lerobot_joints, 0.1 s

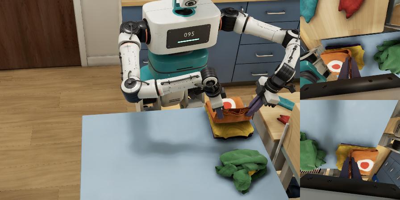R joints 75 16 -72 96 85 -85 -1, 417 63 928, -7 36 -93, -97 18 14, 8. L joints 83 50 -80 96 107 -90 -54, 439 190 928, -19 -31 -93, 97 -18 -14, 8. Torso joints 346. Base. Camera 1442 -594 2037, -71 23 -66, 30 96 2
{"right_j1.pos": 75.2, "right_j2.pos": 16.0, "right_j3.pos": -72.3, "right_j4.pos": 96.0, "right_j5.pos": 85.5, "right_j6.pos": -84.9, "right_j7.pos": -1.3, "right_grip.pos": 6, "left_j1.pos": 82.6, "left_j2.pos": 50.2, "left_j3.pos": -80.0, "left_j4.pos": 95.5, "left_j5.pos": 106.6, "left_j6.pos": -89.7, "left_j7.pos": -53.5, "left_grip.pos": 6, "t1.pos": 345.8, "forward.pos": 0.0, "left.pos": 0.0, "turn_left.pos": 0.0}

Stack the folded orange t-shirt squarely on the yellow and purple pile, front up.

{"right_j1.pos": 74.5, "right_j2.pos": 16.1, "right_j3.pos": -72.8, "right_j4.pos": 94.8, "right_j5.pos": 84.5, "right_j6.pos": -84.1, "right_j7.pos": -2.9, "right_grip.pos": 3, "left_j1.pos": 82.1, "left_j2.pos": 49.5, "left_j3.pos": -80.9, "left_j4.pos": 94.4, "left_j5.pos": 105.7, "left_j6.pos": -88.2, "left_j7.pos": -54.1, "left_grip.pos": 6, "t1.pos": 345.5, "forward.pos": 0.0, "left.pos": 0.0, "turn_left.pos": 0.0}
